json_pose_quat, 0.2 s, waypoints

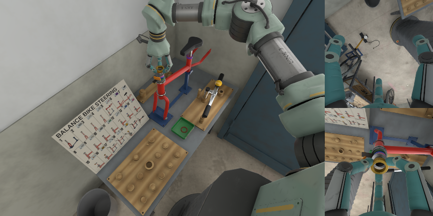R 588 -401 388, 0 0 -100, -44 -90 0, 30, tips 0 -22 146, 21 12 146, -21 12 146. L 408 349 594, 0 0 -100, 0 -100 0, 142, tips 0 82 147, 71 -41 147, -71 -41 147. Base. Camera 246 47 897, 34 -45 -82, -82 -57 -3
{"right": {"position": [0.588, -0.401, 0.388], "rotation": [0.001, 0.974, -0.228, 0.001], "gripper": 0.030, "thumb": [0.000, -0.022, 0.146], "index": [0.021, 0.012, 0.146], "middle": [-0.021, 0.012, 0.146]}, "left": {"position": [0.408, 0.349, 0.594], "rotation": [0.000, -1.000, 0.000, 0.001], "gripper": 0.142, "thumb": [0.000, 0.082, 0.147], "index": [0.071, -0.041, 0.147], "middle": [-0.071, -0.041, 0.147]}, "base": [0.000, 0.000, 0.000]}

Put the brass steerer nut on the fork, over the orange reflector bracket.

{"right": {"position": [0.589, -0.401, 0.381], "gripper": 0.015, "thumb": [0.000, 0.001, 0.134], "index": [-0.008, -0.005, 0.128], "middle": [0.007, -0.005, 0.129]}}
